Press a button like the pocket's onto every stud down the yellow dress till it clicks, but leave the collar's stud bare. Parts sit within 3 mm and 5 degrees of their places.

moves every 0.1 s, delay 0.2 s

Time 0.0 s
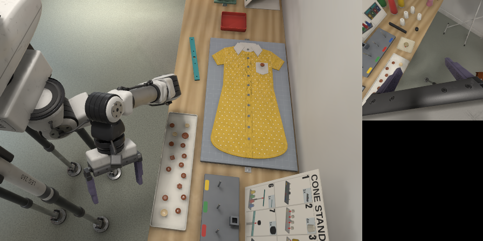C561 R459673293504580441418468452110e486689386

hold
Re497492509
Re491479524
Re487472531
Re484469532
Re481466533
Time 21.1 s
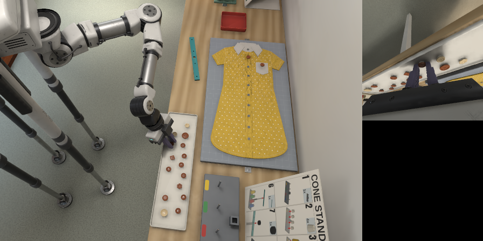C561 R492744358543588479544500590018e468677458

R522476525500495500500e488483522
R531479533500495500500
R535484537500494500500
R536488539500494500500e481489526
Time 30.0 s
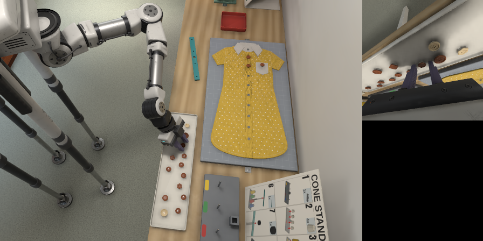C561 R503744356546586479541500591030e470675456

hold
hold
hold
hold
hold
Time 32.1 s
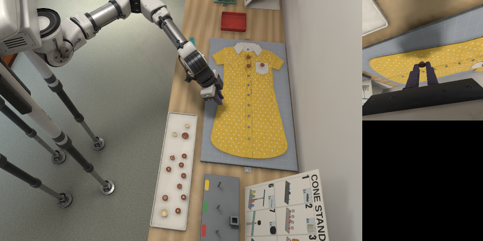C561 R542729401549587490519500598018e457666476

R537503542500494499500e503506498
R537507542500494500500e505509495
R538507542500494500500e508508491
R535507539501495499500e509509489
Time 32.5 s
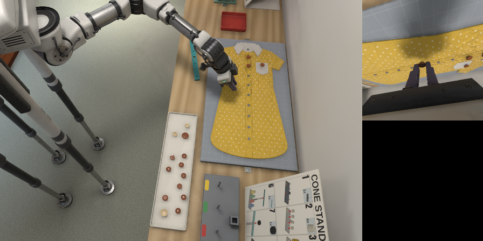C561 R558730420549587494510500599018e457669476

R531507535501495499500e511510487
R524508527500496499500e510508488
R517509518500497500500
R509504509
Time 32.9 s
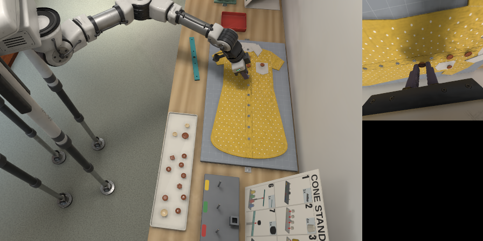C561 R573732437550587499503500600018e460672471

hold
hold
hold
R500503500
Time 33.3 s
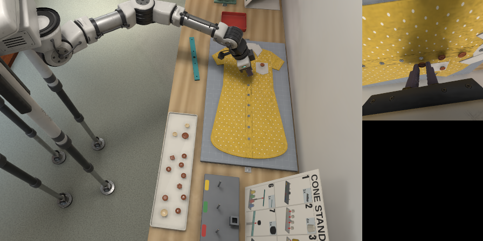C561 R577735442550587500500500600018e462674468

R500507500
R500509500
R500508499
R500505499
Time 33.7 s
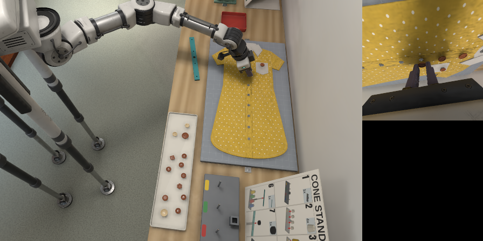C561 R577737442550587500500500600018e462675468

hold
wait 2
R500503500
R500506500
R500507500
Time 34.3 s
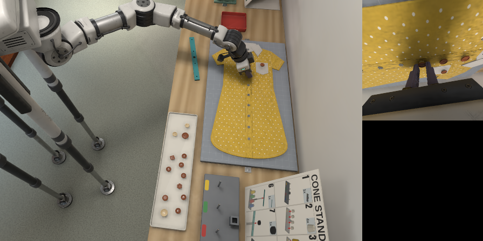C561 R577738442550587500500500600018e462676468

hold
R500502500
R500498500
hold
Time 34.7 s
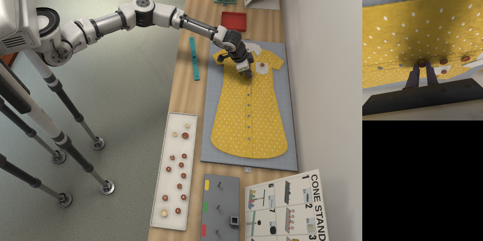C561 R577739442550586500500500600018e462677468

hold
R500497500500500500512
hold
hold
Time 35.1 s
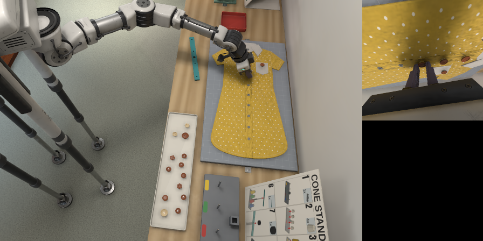C561 R577739442549587500500500600018e462677468

hold
R499500499
R495492493500501500500
R488482485500502499500e495486509
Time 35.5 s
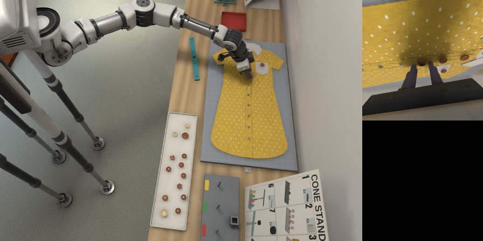C561 R577738442549587500500500600030e463676468

R479480474500504499500e493483512
R472483465500504500500e493485511
R468488458500505501500e494489508
R467490457500505500500e494490507
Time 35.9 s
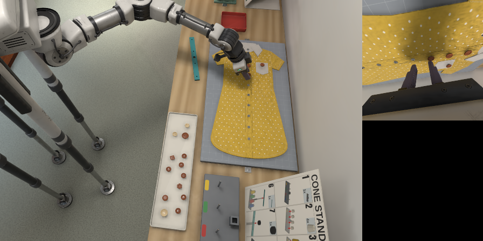C561 R571731434550586498504500600030e460672471

R466494457500505500500e496490504
R466496457500505501500
R467497456500505501500
R467498456500504500500
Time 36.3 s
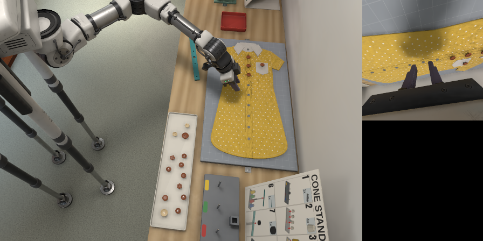C561 R557728415550586495511500599030e458667474

R466500456499504500500e505496494
R466501457499505500500e507496491
R467502457500505500500e508497490
R467503457500505501500e510500487
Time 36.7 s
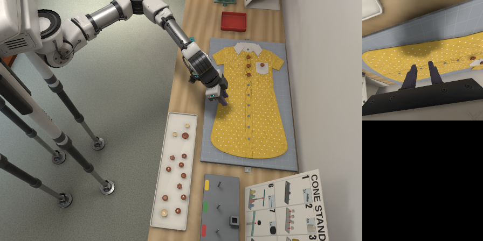C561 R543727397550586491517500599030e459666473

R467504457500505501500e512500483
R466505457500505500500e513504481
R467506457500505500500e514503478
R467508457500505500500e515503475
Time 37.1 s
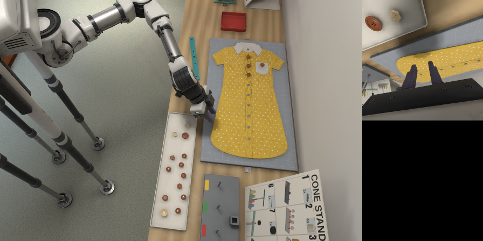C561 R529729378549586488524500597030e463665467

R467511458500505500500e515507473
R468511458500505500500e515508471
R470514461500504500500e514511471
R473515465499504500500e512511472
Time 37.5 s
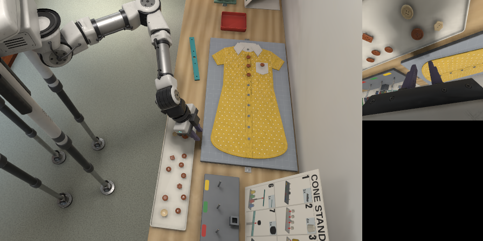C561 R515732360548586485531500595030e469667457

R479515474499503500500
R487512483500502500500
R493507492
hold
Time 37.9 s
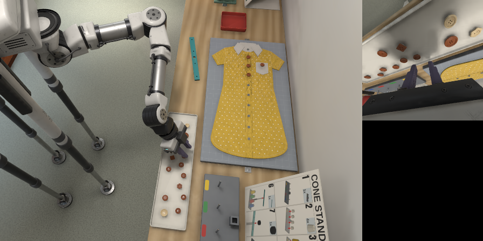C561 R505738346548586482536500593030e474671446

hold
hold
hold
R500505500
R500510499
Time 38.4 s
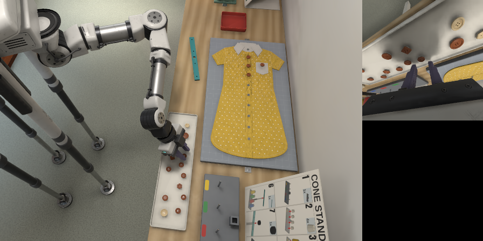C561 R504739345547586482536500593030e475673444

R501512499
R501509500
hold
hold
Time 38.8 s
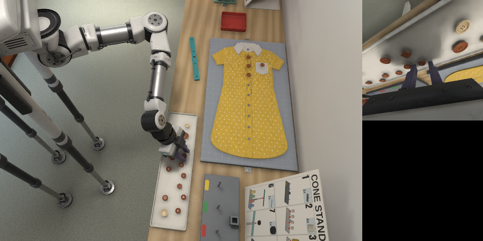C561 R505743345547586482536500593030e475675444

hold
R500500500500500500470
hold
hold
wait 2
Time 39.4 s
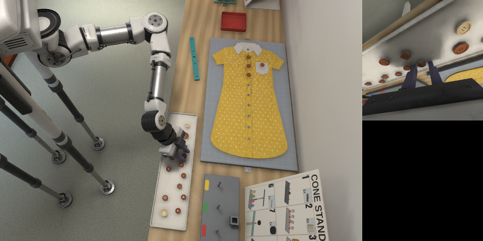C561 R505744345547586482536500593027e475675444

hold
R502494502
R506483507500499500500e498488508
R514475516500497500500e496481514
